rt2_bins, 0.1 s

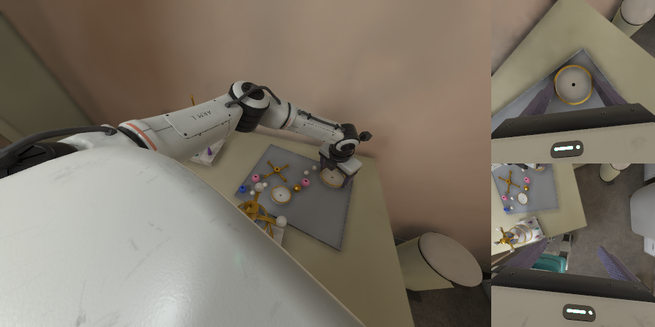R 325 -181 474, 0 0 -100, 0 -100 0, 128. L 667 83 27, 36 -10 -93, -25 -97 0, 96. Base. Head 45 49. Camera 125 55 562, 47 46 -75, 70 -71 0

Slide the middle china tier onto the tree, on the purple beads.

0 128 128 128 128 128 128 0 127 129 134 128 128 129 83 128 128 128 128 128
